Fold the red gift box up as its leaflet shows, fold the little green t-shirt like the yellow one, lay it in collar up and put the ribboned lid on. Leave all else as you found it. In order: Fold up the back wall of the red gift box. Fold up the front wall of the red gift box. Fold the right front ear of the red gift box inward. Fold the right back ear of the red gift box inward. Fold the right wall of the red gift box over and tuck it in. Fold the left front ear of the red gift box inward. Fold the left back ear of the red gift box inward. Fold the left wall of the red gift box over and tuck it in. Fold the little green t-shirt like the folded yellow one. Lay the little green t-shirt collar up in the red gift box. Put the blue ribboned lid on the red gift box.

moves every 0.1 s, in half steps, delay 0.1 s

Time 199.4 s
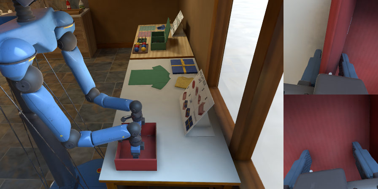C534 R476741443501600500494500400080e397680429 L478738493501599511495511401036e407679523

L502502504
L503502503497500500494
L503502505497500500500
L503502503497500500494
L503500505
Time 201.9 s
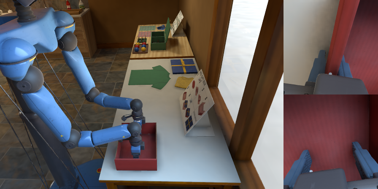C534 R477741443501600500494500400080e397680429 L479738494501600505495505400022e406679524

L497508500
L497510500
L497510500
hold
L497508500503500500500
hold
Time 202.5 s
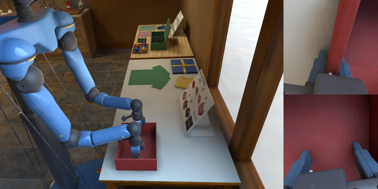C534 R476741443501600500494500400080e397680429 L479739494500600505495505400022e406679524

hold
L497508500503500500500
L499508502504500501500
L499508502506500500500
L499508502
L497508503504500501500
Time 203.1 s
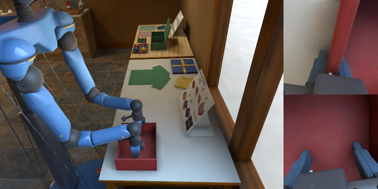C534 R476741443501600500494500400080e397680429 L479739494501600507495507400022e406679524

L497508503506500500500
L497510503506500500500
hold
L497508503506500500500
hold
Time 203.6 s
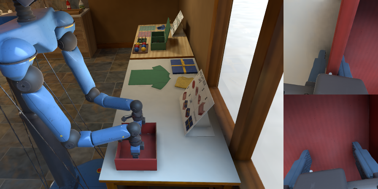C534 R476741443501600500494500400080e397680429 L479739494501600509495509401022e406679524

L497510503506500500500
L497510503506500500500
L497510503506500500500
L497510503506500500500
L497510503506500500500
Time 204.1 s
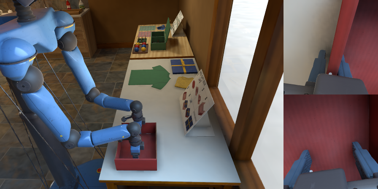C534 R476741443501600500494500400080e397680429 L479739495501599512494512401022e407679523

L497510503506500500500
L499510504506500500500
L499510504506500500500
L499510504506500500500
L499510504506498500500
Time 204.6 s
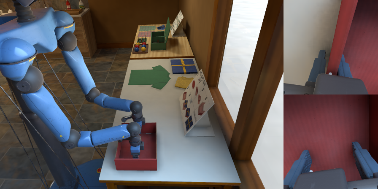C534 R476741443501600500494500400080e397680429 L479739495501599515494515401022e407679523

hold
hold
hold
L497512503
L499514504
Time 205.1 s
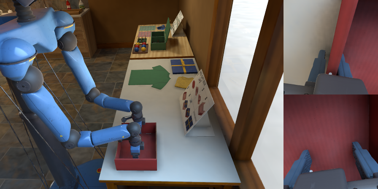C534 R476741443501600500494500400080e397680429 L479739495501599515495515401022e407679523

hold
L499516504
L499518504503500500500
hold
L498520506
hold
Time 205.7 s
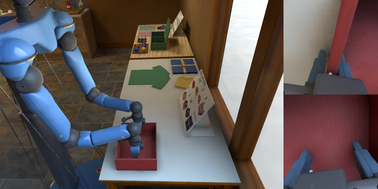C534 R476741443501600500494500400080e397680429 L479739495501599515495515401022e407679523

L498522506
hold
hold
L497522503503500500506
L497520503502500501510
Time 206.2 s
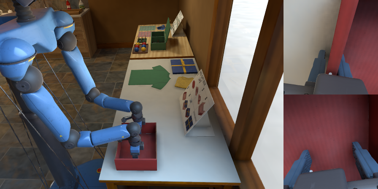C534 R476741443501600500494500400080e397680429 L479739495501599515495515401022e407679523

hold
L499520502503500500512
hold
L497518500
L497518500502500501500
L497516500
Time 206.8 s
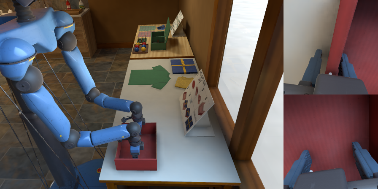C534 R476741443501600500494500400080e397680429 L479739495501599515495515401034e407679523

L497514500
L497512500
hold
L497510500
L497508500
hold
L497506500
hold
L498504499
